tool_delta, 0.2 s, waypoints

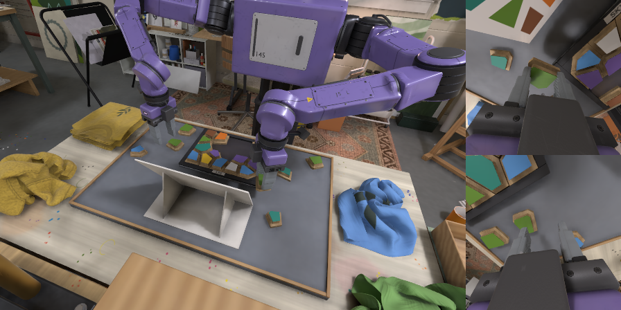R -200 464 596, 1 100 0, -58 0 -82, 48. L 105 465 425, -1 100 0, -20 0 98, 40. Base. Camera 552, 3 67 74, 100 -4 0

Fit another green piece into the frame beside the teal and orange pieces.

R463529502500500467500 L526579501499500565497 B500500500
